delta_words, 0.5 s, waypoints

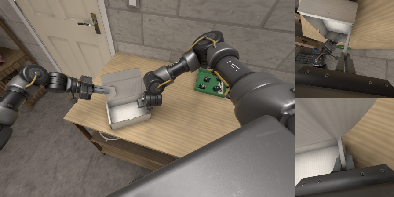R -17 643 457, -18 85 49, 95 2 32, 9. L -206 505 434, 83 50 23, -26 0 96, 5. Base. Head -24 53. Camera 666, 0 80 61, 100 0 0

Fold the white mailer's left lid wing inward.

R left 1 down 3 away 1 tipaway 1 close 9 L right 3 down 7 away 2 tipaway 0 close 5 B500500500
